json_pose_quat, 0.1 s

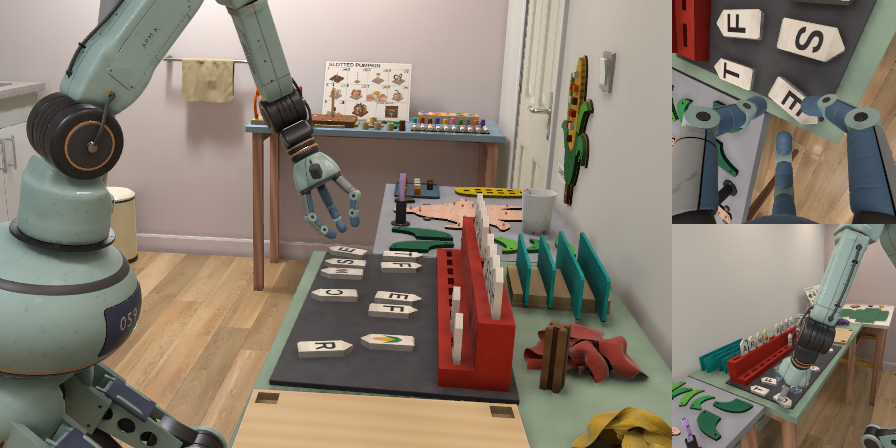R 364 268 799, 50 -14 -86, -82 25 -52, 39, tips 0 -28 146, 24 14 146, -24 14 146. Base. Camera 527 -1133 1204, -12 95 -27, 99 13 2
{"arm": {"position": [0.364, 0.268, 0.799], "rotation": [0.162, -0.575, 0.773, -0.213], "gripper": 0.039, "thumb": [0.000, -0.028, 0.146], "index": [0.024, 0.014, 0.146], "middle": [-0.024, 0.014, 0.146]}, "base": [0.000, 0.000, 0.000]}

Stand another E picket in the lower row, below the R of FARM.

{"arm": {"position": [0.364, 0.269, 0.795], "rotation": [0.165, -0.577, 0.771, -0.215], "middle": [-0.024, 0.013, 0.146]}}
